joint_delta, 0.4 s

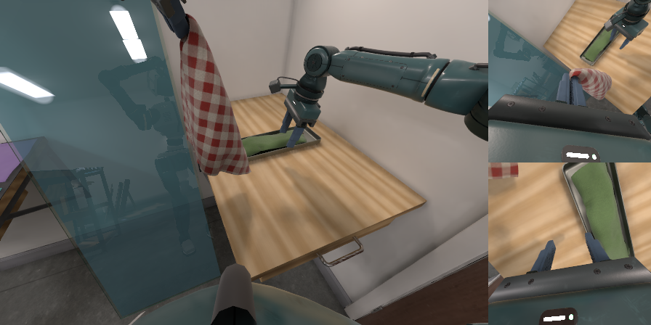R joints 102 30 -102 70 110 -77 -60, 582 -149 931, 6 21 -98, 99 13 8, 58. L joints 127 31 -77 108 87 -98 28, 440 77 1218, 71 -6 -70, -55 -66 -50, 4. Torso joints 316. Base. Head -2 42. Camera 113 -3 1251, 74 -3 -67, -4 -100 0

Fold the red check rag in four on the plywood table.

R519567495606528560576497 L498476493468507483636502
